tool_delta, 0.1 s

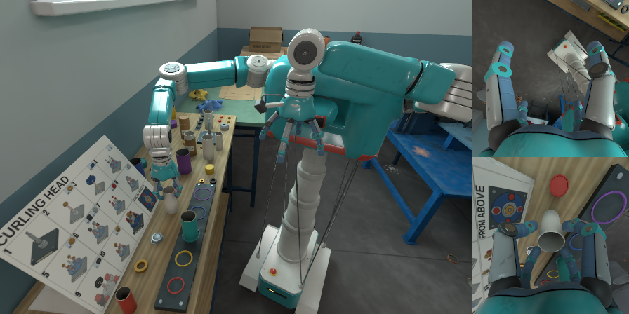R -221 570 613, 0 100 0, 89 0 -45, 52, tips 0 -33 123, 32 0 122, 0 32 122, -32 0 122. L 138 307 504, 0 100 0, -89 0 46, 126, tips 0 73 123, 73 0 123, 0 -73 123, -73 0 123. Base. Camera 663, 1 57 82, 100 -2 0

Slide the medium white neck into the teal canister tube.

R501500502500500500503t500499500i502500500m500502500r498500500 L500500500500500500500 B500500500
